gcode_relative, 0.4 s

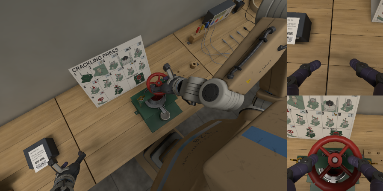R 364 -125 314, 58 -10 -81, -17 -99 0, 53, tips 0 -39 146, 0 31 147. L 394 372 200, 50 -4 -87, -7 -100 0, 52, tips 0 35 146, 0 -34 147. Base. Camera 232 109 855, 24 -24 -94, -69 -73 1

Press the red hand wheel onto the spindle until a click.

T1 G91 G1 X-0.1 Y-0.6 Z-11.8 A0.0 B0.0 C0.0 S37.2
T1 M100 (thumb) 0.0 8.4 -0.4
T2 G91 G1 X-0.2 Y-0.8 Z0.4 A0.0 B0.0 C0.0 S52.9
